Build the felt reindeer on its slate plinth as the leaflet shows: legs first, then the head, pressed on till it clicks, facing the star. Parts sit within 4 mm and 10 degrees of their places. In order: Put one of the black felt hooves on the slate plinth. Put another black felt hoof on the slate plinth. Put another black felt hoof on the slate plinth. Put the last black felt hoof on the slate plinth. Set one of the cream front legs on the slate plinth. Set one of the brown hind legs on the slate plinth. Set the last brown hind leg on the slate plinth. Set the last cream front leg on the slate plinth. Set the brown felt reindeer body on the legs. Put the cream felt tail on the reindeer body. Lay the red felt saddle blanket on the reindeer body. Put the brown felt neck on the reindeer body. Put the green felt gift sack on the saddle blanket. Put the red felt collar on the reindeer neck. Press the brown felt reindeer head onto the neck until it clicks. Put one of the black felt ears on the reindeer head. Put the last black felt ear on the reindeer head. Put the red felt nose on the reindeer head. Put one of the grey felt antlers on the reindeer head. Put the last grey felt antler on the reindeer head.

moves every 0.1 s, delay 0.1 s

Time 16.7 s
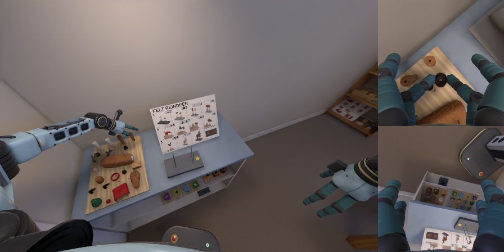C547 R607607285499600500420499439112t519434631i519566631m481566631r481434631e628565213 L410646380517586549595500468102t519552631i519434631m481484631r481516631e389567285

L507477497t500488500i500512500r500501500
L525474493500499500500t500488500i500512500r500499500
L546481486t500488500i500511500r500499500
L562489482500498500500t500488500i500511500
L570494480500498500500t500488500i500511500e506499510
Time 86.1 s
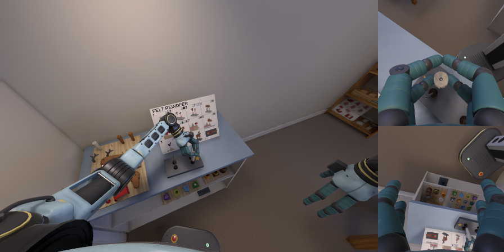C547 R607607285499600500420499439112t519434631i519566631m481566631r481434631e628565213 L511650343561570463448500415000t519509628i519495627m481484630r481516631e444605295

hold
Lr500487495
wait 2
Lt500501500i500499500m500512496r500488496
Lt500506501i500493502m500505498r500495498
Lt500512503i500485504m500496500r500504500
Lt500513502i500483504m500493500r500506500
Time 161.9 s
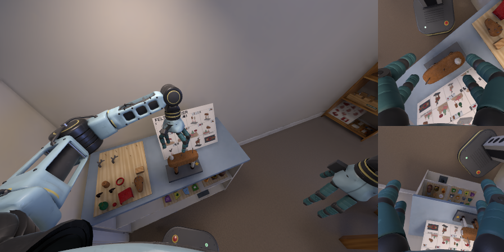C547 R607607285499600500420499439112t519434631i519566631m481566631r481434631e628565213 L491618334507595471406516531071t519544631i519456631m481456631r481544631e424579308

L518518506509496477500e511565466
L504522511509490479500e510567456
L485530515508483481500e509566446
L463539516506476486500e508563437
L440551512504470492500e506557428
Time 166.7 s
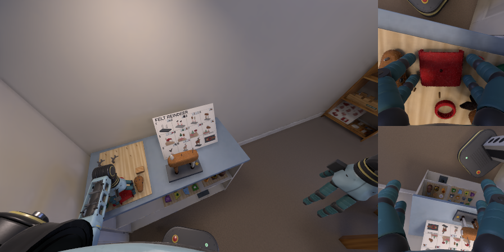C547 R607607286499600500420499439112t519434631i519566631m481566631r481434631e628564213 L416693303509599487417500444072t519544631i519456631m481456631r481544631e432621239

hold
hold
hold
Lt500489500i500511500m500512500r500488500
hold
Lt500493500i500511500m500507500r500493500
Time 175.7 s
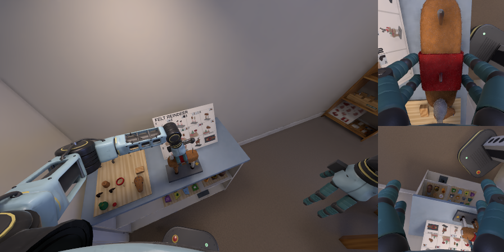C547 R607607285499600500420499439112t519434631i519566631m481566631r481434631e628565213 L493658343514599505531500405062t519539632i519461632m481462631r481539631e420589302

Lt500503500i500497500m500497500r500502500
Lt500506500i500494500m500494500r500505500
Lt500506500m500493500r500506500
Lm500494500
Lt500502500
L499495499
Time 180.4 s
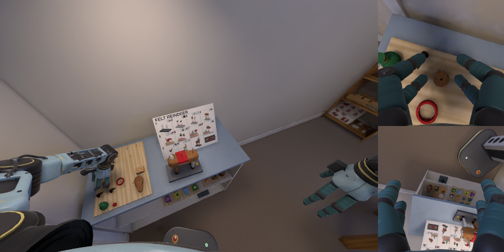C547 R607607285499600500420499439112t519434631i519566631m481566631r481434631e629565213 L379683315455582464437500578043t519530631i519470631m481471631r481530631e394582283

hold
hold
L501500500
L501501500
hold
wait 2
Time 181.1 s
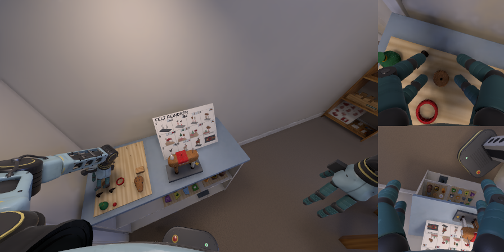C547 R607607285499600500420499439112t519434631i519566631m481566631r481434631e629565213 L379683315455582464437500578043t519530631i519470631m481471631r481530631e394583283

hold
L500507500
L500515500
L500521500
L500522500
L500516499
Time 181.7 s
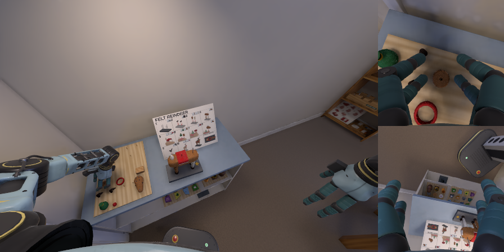C547 R607607286499600500420499439112t519434631i519566631m481566631r481434631e629565213 L379688316455582464437500578043t519530631i519470631m481471631r481530631e398587285

L500509499
L500503499501500500500
hold
hold
hold
hold
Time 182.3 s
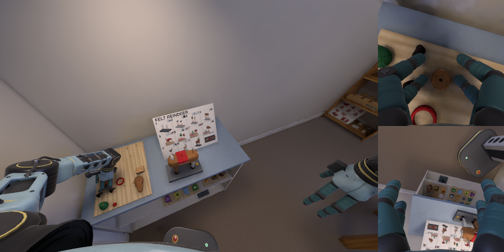C547 R607607285499600500420499439112t519434631i519566631m481566631r481434631e629565213 L379691315455582464437500578043t519530631i519470631m481471631r481530631e399588285

Lt500495500i500505500m500505500r500495500
hold
Lt500495500i500505500r500495500
Lt500495500i500505500m500505500r500495500
Lt500495500i500505500m500505500r500495500
Lt500498499i500504499m500503499r500497499
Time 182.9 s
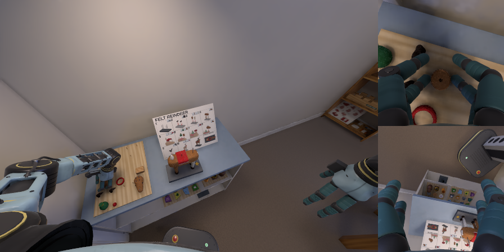C547 R607607285499600500420499439112t519434631i519566631m481566631r481434631e629565213 L379691315455582464437500578029t519522631i519477631m481477631r481523631e399588285

Lt500496499i500508498m500508498r500492498
Lt500495498i500509497m500510497r500490497
L501493500t500495499i500508498
L502482500r500490497
L511472505500504500500
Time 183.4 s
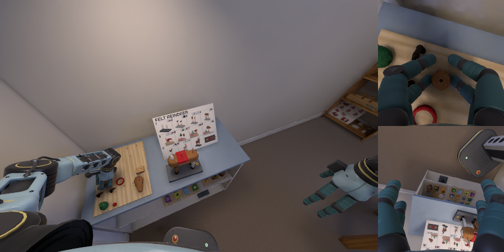C547 R607607285499600500420499439112t519434631i519566631m481566631r481434631e629565213 L379689315455582464437500578013t519516629i519487629m481480630r481521631e398587285

L528467514500510500500t500504502i500493503m500500501r500499501
L544467522500516500500r500500501
L555469528500520500500i500493502
L560470531500522500500
L562471531499523500500m500502500r500498500
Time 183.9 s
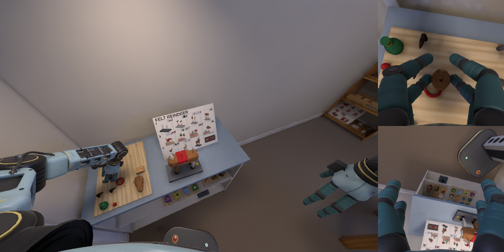C547 R607607286499600500420499439112t519434631i519566631m481566631r481434631e629565213 L395677324449582474454499589024t519520631i519480631m481478631r481522632e396582287

L562471530499523500500e518497522
L563472529500524500500
L564472527500524500500r500498499
L564471525500524500500m500503500r500497499
L565471523500523500500
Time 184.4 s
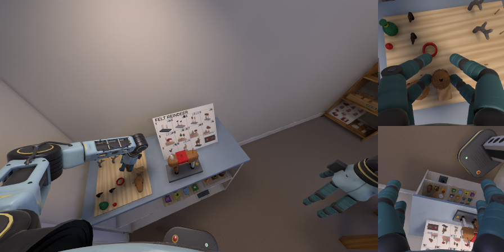C547 R607607285499600500420499439112t519434631i519566631m481566631r481434631e628565213 L419666336443582491484500599024t519520631i519479631m481479632r481521632e404581295

L565471521500523500500m500503499r500497499
L565472518500523500500
L566471516500524500500
L566471514500524500500m500503499
L566471513500524500500r500497499
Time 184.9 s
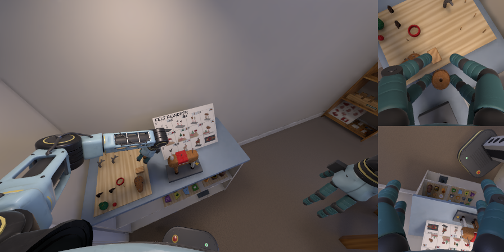C547 R607607285499600500420499439112t519434631i519566631m481566631r481434631e628565213 L445655345443582509516500599024t519520631i519479631m481479631r481521631e415581303

L566471511500523500500m500503499
L567472509500523500500
L567472506500523500500e541490518
L567472505500524499500m500503499r500496499
L567472502500524499500
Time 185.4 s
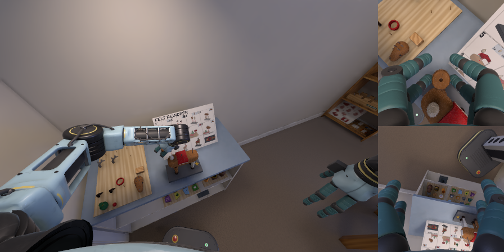C547 R607607285499600500420499439112t519434631i519566631m481566631r481434631e628565213 L471643349449582526546501589024t519520631i519479631m481480631r481521631e430578311

L567472501500523499500
L567472500501523499500m500503499
L566472500501523500500
L559478499501521500500
L546487499500516500500r500496498
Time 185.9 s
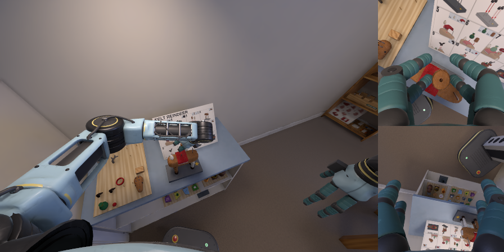C547 R607607285499600500420499439112t519434631i519566631m481566631r481434631e628565213 L498633351459582541571500570024t519520631i519479631m481480631r481521631e446573314

L529496499500511499500
L515500499
hold
hold
hold
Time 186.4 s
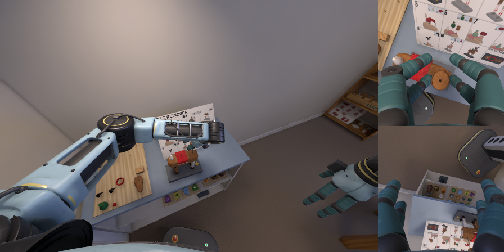C547 R606607285499600500421499439112t519434631i519566631m481566631r481434631e628565213 L506632351464582545578500563024t519520631i519479631m481480631r481520630e451573314

Lr500497500
hold
hold
L498499499
L497499499
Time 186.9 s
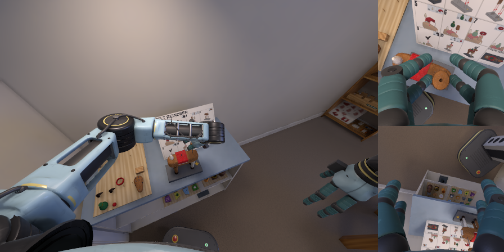C547 R606607285499600500420499439112t519434631i519566631m481566631r481434631e628565213 L506632351464582545578500563024t519520631i519479631m481480631r481520631e451573314

hold
hold
L498499499
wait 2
L499502498502500502500
L500505498504500503500
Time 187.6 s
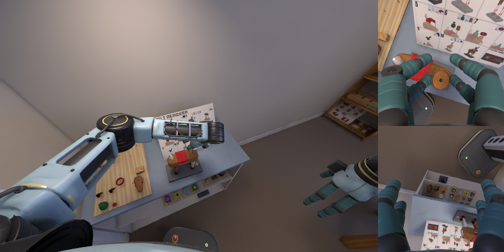C547 R607607285499600500420499439112t519434631i519566631m481566631r481434631e628565213 L505632351464582545578500563024t519520631i519479631m481480631r481520631e451573314

L500507497504500503500
L500508498
L499509498501500502500
L498511499
L498517499
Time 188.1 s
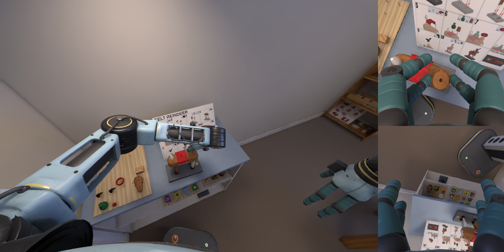C547 R606607285499600500420499439112t519434631i519566631m481566631r481434631e628565213 L506635350461579547578501563024t519520631i519479631m481480631r481520631e453574314

L498523499
L499528499
L499529499m500503500
L499525499
L499518499
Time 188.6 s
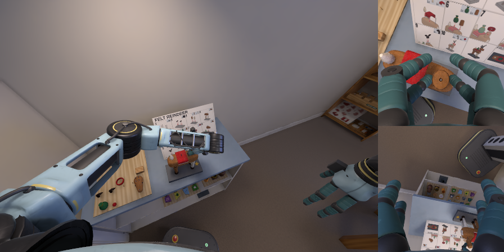C547 R606607285499600500420499439112t519434631i519566631m481566631r481434631e628565213 L506645350460579547578501563024t519520631i519479631m481480631r481520631e455579312

L499511499
hold
Lm500502499r500498500
hold
L498499499
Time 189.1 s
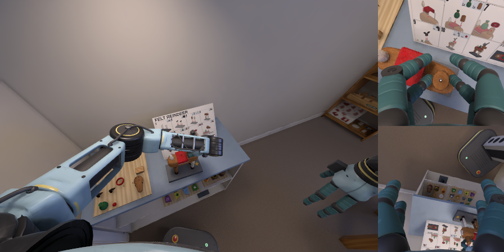C547 R606607285499600500420499439112t519434631i519566631m481566631r481434631e628565213 L506648350461579547578501563024t519520631i519479631m481480631r481520631e456580311

hold
Lm500501500
hold
Lt500502500i500498500m500499500r500500499
Lt500507500i500493500m500493500r500506500
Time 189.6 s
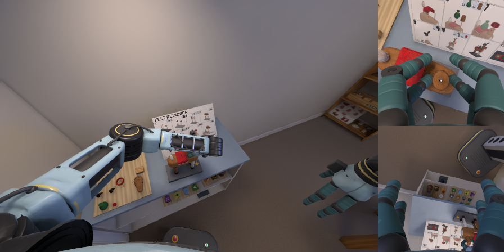C547 R606607285499600500420499439112t519434631i519566631m481566631r481434631e628565213 L506648350461579547578501563025t519520631i519479631m481480631r481520631e455580311

Li500494500m500492500r500507500
Lr500506500
Lm500497500
hold
hold
L499493499
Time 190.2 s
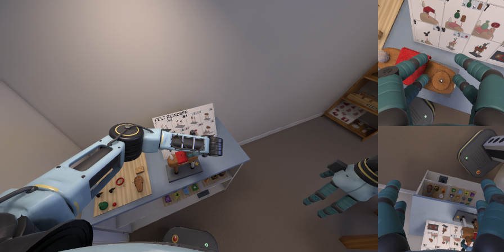C547 R606607285499600500420499439112t519434631i519566631m481566631r481434631e628565213 L506648350461579547578501563037t519527631i519473631m481473631r481527631e455580311

L499484499
L499475499
L499472499
L499477499
hold
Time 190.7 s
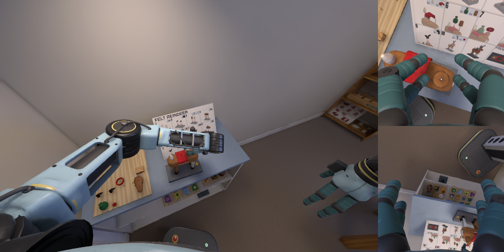C547 R606607285499600500420499439112t519434631i519566631m481566631r481434631e628565213 L506640350461579548578501563037t519527631i519473631m481473631r481527631e454577313

hold
hold
hold
L498487499t500502500i500498500m500498500r500502500
L494478498501498500500t500506500i500494500m500495500r500505500
L477480494501493500500t500505500
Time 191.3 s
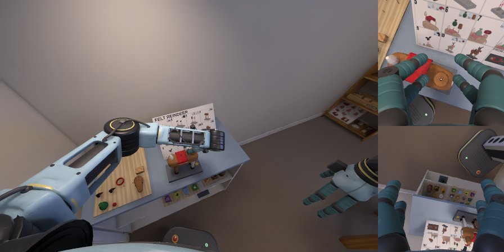C547 R606607285499600500420499439112t519434631i519566631m481566631r481434631e628565213 L505637350461579547578501563039t519528631i519472631m481472631r481528631e453575313

L458492490501487500500
L442507486501483501500
L434516484501480501500
L431521483501479502500e459504496
L431523482501478502500e460499495
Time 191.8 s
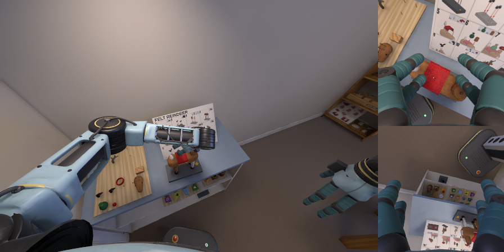C547 R606607285499600500420499439112t519434631i519566631m481566631r481434631e628565213 L488636346453578541565500576048t519532631i519468631m481468631r481532631e438576313

L432523481501478502500
L432523479501478502500
L432524477500478502500
L432524475500478502500
L434524473500478502500
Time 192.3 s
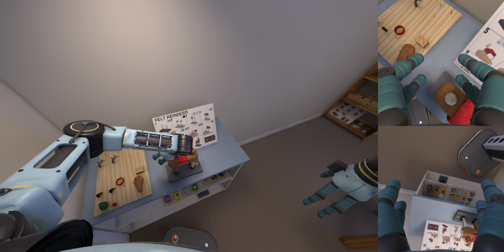C547 R607607285499600500420499439112t519434631i519566631m481566631r481434631e628565213 L462646338441576527541500591048t519532631i519468631m481468631r481532631e422577308

L435523471500478502500
L436523470500479502500
L437523468500479502500
L438523466500479502500
L440523464500478502500
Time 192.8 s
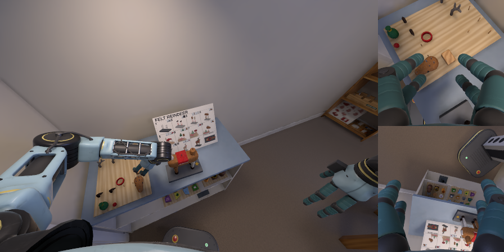C547 R607607285499600500420499439112t519434631i519566631m481566631r481434631e628565213 L437655326434575509513500599048t519532631i519468631m481468631r481532631e407579299

L441523462500478502500
L442523461500478503500
L443523459500479502500
L444523458499479502500
L445523456499479502500
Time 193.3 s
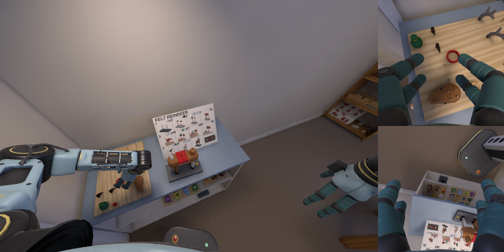C547 R607607285499600500420499439112t519434631i519566631m481566631r481434631e628565213 L414665311433573489484500599048t519532631i519468631m481468631r481532631e395579288

L445522455499479502500
L446522455500479502500
L449522457500480502500
L461525467500485501500
L475526478500490501500
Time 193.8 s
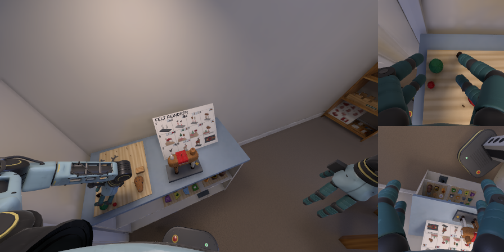C547 R607607286499600500420499439112t519434631i519566631m481566631r481434631e629565213 L392675292437571468455500589048t519532631i519468631m481468631r481532631e389577279

L488520489
L495511495
hold
hold
hold
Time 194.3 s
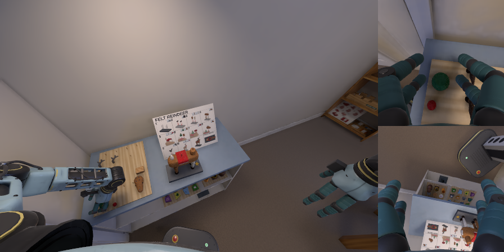C547 R607607286499600500420499439112t519434631i519566631m481566631r481434631e628565213 L389680289438571466451500587048t519532631i519468631m481468631r481532631e390579278

hold
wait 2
L501500500
hold
hold
L501500499
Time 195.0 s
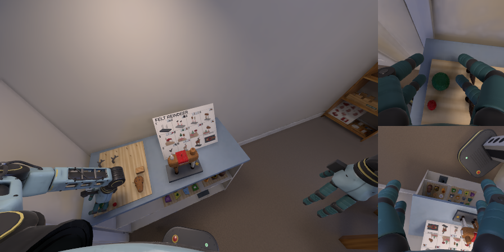C547 R607607286499600500420499439112t519434631i519566631m481566631r481434631e629565213 L389680289438571466451500587048t519532631i519468631m481468631r481532631e390579279

hold
hold
L500507499
L499514500
L499521500
L499523500
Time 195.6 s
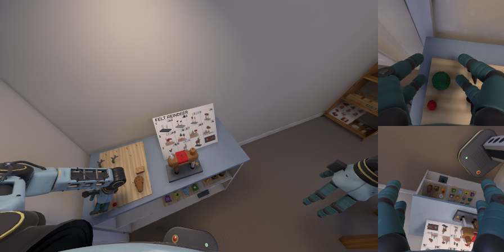C547 R607607286499600500420499439112t519434631i519566631m481566631r481434631e629565213 L389683289438571466451500587048t519532631i519468631m481468631r481532631e391581280

L500523499500501499500
L500522499
L500515499
hold
hold
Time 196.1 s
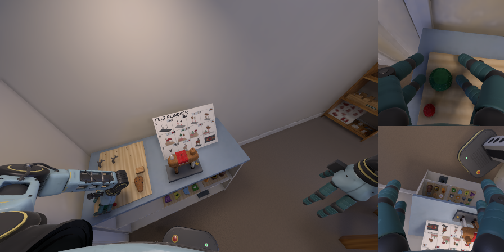C547 R607607286499600500420499439112t519434631i519566631m481566631r481434631e629565213 L389691289438571466452500588048t519532631i519468631m481468631r481532631e395586281

hold
L500500499
hold
Lt500494500i500506500m500506500r500494500
Lt500498500i500502500m500502500r500498500
Lt500495499i500508499m500508499r500492499
Lt500495500i500505500m500505500r500495500
